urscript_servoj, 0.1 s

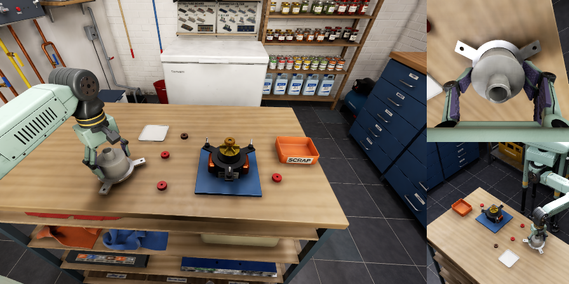R joints -72 102 80 96 77 99 109, 699 197 49, 0 0 -100, -70 71 0, 86. Torso joints 595. Base. Camera 239 -17 474, 75 -16 -65, -21 -98 0
servoj([-1.2607, 1.7789, 1.3939, 1.6842, 1.3406, 1.7212, 1.9010])
rq_move(71)
set_torso([0.595])
set_base([0.000, 0.000, 0.0000])

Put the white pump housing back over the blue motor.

servoj([-1.2612, 1.7794, 1.3951, 1.6855, 1.3404, 1.7197, 1.8882])
rq_move(108)
